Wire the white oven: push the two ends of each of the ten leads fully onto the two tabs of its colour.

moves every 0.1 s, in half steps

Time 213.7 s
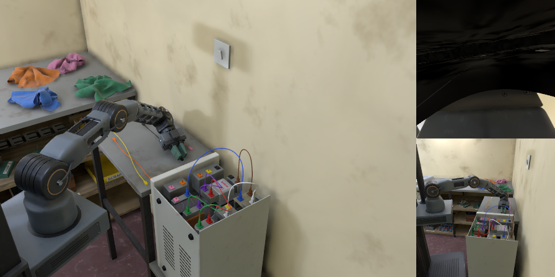C533 R478737577550549428582499557013e419674546

hold
hold
hold
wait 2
R501478498500500500500
R503456495507502497500
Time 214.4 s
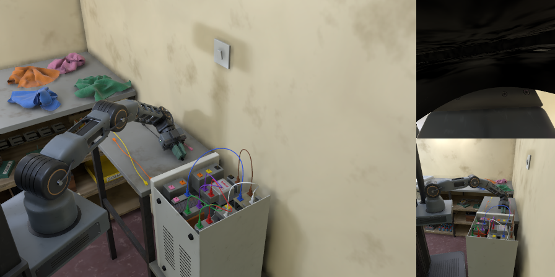C533 R478736577550549428582500557009e419672546

R512446489524506489500
R519454482538512482500
R525456476550516478500
R526456474555520478500
R526454474556522480500
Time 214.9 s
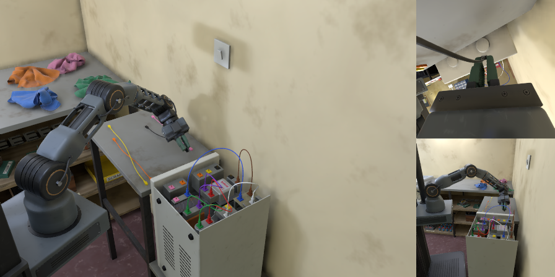C533 R483723572552564443585468542009e420649537

R525456476557524482500
R528458475556526487500
R532464473555528488500
R535472473554530490500
R536480471554530495500
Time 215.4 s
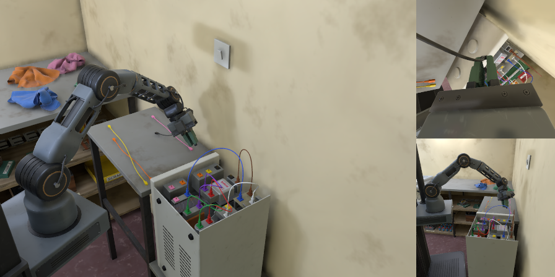C533 R491714565551580468584446498009e421631523

R540488469554530497500
R544496466556532498500
R546500466554534502500
R545504467552534505500
R544512469551534510500
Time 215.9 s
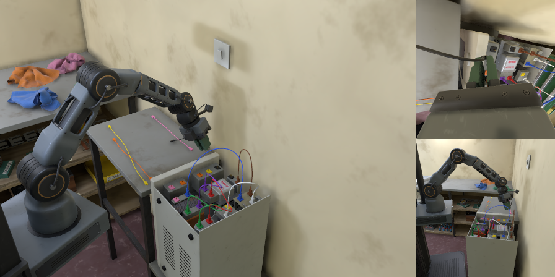C533 R502713556545589497576460449009e425625510

R540520471550534511500
R535526475546532513500
R530530479542528513500
R523524484533524512500
R515518488522516510500
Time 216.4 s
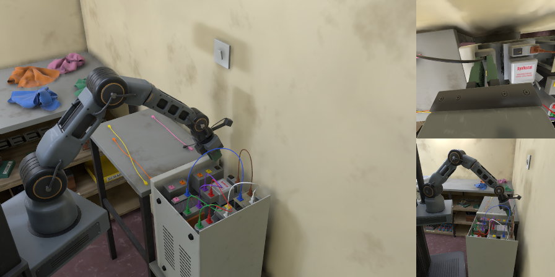C533 R511719550537590522560494420009e432627504

R509508494513508506500
hold
hold
hold
hold
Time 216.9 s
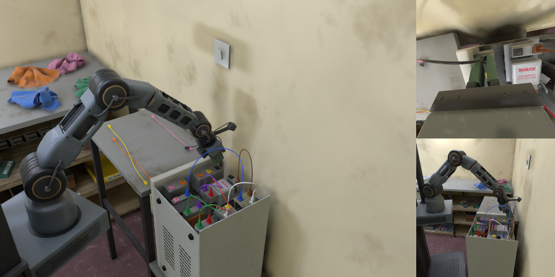C533 R512720549536590525557500418009e433628503

hold
R497502501
hold
hold
hold
R493510496500500500507
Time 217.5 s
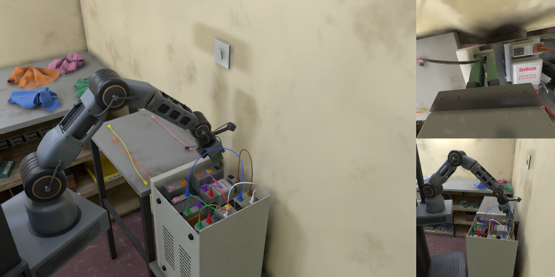C533 R512720549536590525558500418009e433628503

R487520491499500502500
R487522491
R490518493
R493514496
R497512498
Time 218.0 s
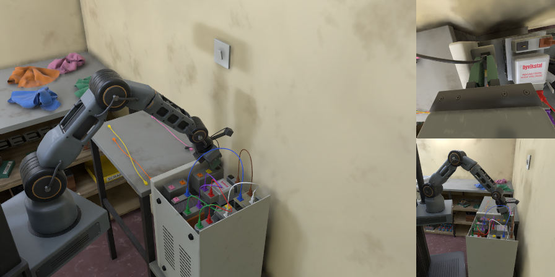C533 R509725547535590525558500418009e433628503

R500510500
R500506500498500503500
R497502498490500512500
R493500496481500526500
R492498495476500532500
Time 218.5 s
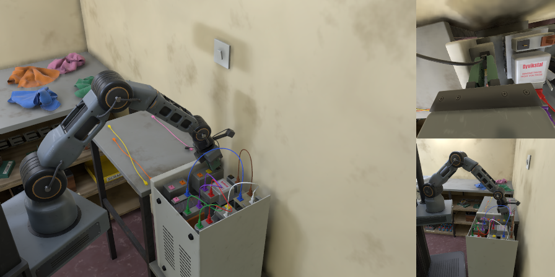C533 R509726547527594519557500418010e435630504

R491498496478500533500
R494498498486500522507
hold
hold
R497502498499500502500
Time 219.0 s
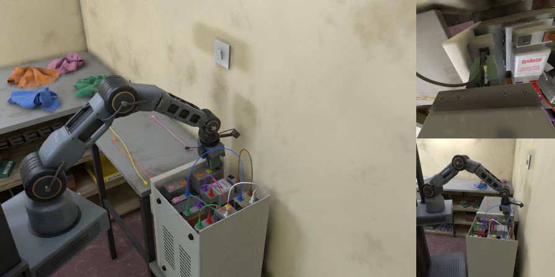C533 R508725546513599509557500418009e438634506

hold
hold
hold
hold
R499502502499500502490
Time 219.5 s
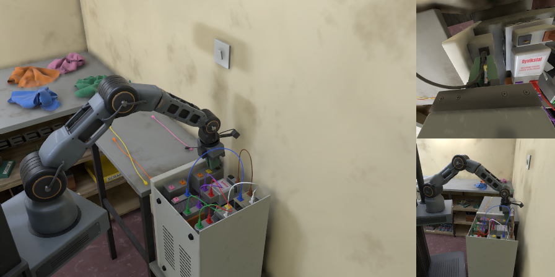C533 R508725546513599509557500418009e438634506

R501502503
R502502504
hold
hold
hold
hold
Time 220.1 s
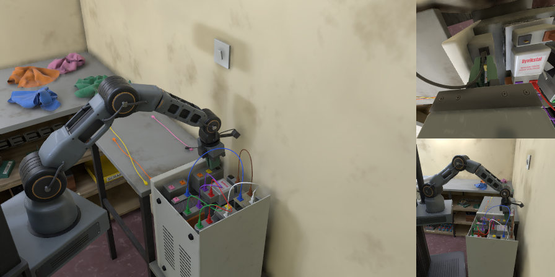C533 R508725546512599508557500418009e438634506

R502508501499500502500
R502514501497500505500
R502520501495500508500
R502524501495500508500
R502528501
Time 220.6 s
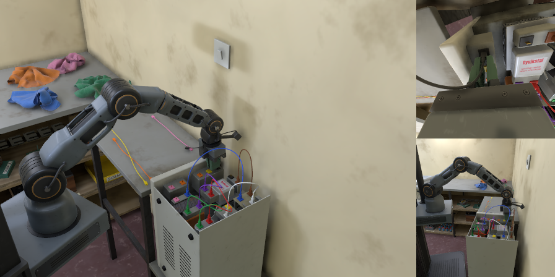C533 R508727546508600505557500418009e440637507

R502528501498500503500
R502528501
hold
hold
hold
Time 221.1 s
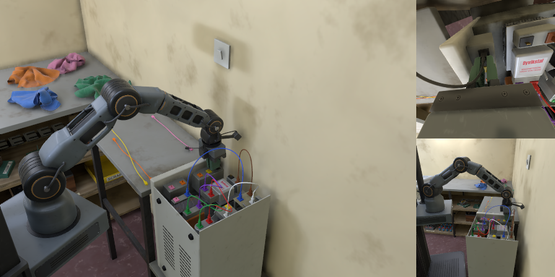C533 R508727546508599506557500418009e440637507

R500532500
R500534500
hold
R500532500
hold
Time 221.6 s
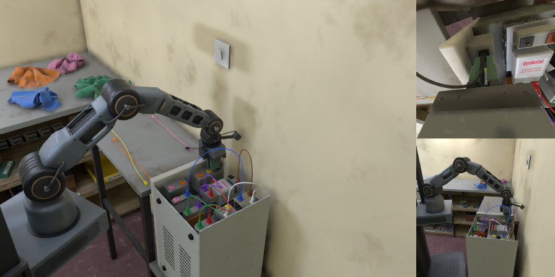C533 R508727546509599506557500418009e440637507

hold
R500524500
R500516500
R498508499
R498502499498500503510
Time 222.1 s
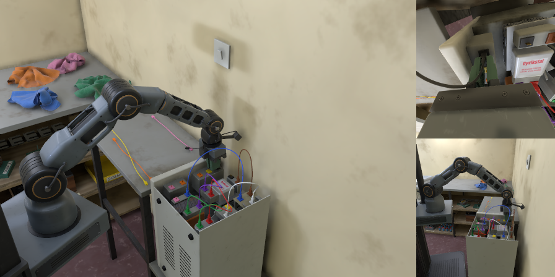C533 R508727546508600505557500418009e440637507

R498500499498500503509
hold
hold
R498496499
R490478493
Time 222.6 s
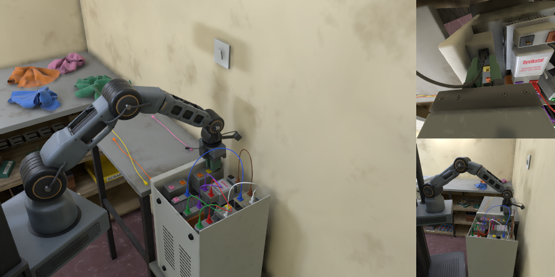C533 R508726546506600504557500418018e440637507

R481452485
R478418483506510506500
R480392487511520512500
R486374493515528517500
R486368507518534524520
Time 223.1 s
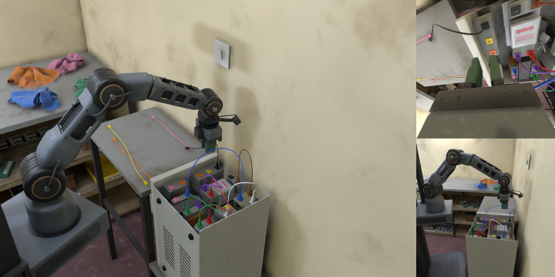C533 R503701543499599513543512411018e432626501

R473382545517540528500
R460414584517542533500
R448474609516540534500
R443530616513540535500
R447570611510538535500
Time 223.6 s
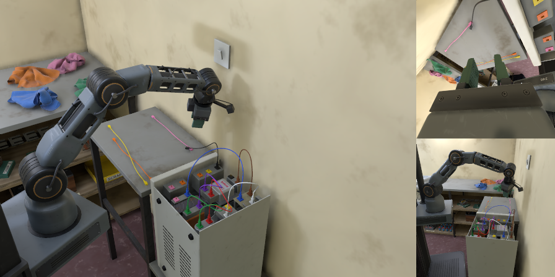C533 R491691566479593530502531405038e431627505

R449590603510536535500
R453598598509534534500
R455600595508534536500
R461600582506532535500
R468596563504526531500
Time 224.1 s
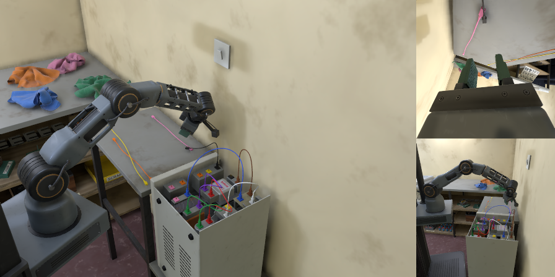C533 R480716590462581544464531412038e437642518

R478580538504520524500
R485560519503514517500
R496534507502508508500
hold
R500502500
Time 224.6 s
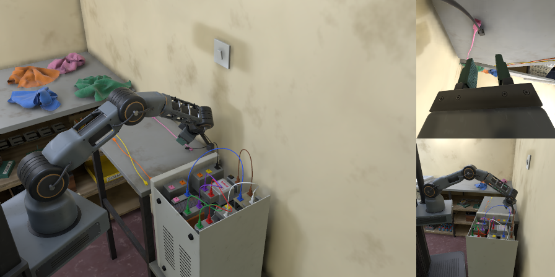C533 R477726593458576549454528416038e440651521

hold
R500502500500500500480
R502514504495502504500
R505528508491502506500
R507536512489502510500
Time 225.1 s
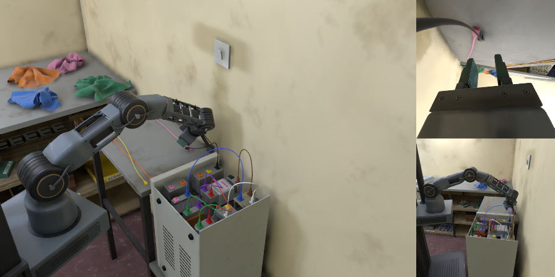C533 R478730595456577546452524415031e441654522

R507536512489502510500
R506530509491502506500
R504524505
R503518502
R503514502
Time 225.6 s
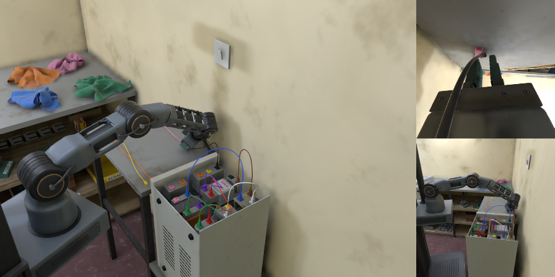C533 R479737596454578543451517415018e443664525

R502508501
hold
R500500500500500500482
hold
hold
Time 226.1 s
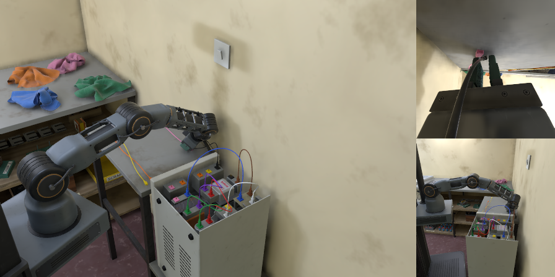C533 R479738596454578543451517415011e443666525

hold
hold
hold
hold
hold
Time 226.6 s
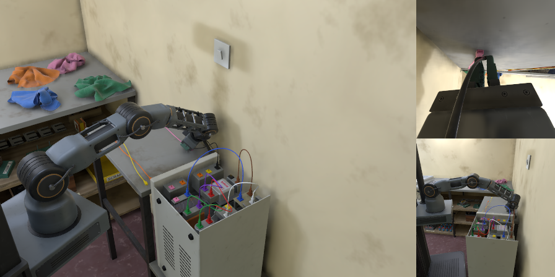C533 R479738596454578543451517415009e443666525

R502476497
R508452488501500498500
R515430467504494486500
R518424440507486471500
R520422418510480456500
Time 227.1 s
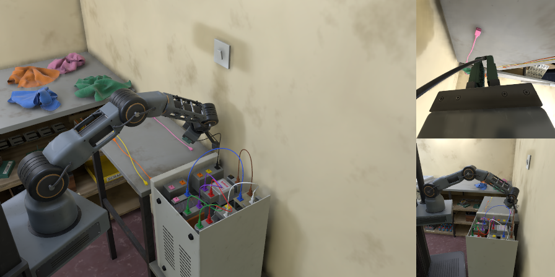C533 R482723587462582543459527413009e441651520

R523428403510476449500
R527440393507472445500
R534454386504470443500
R541472383501470443500
R544486381498470444500
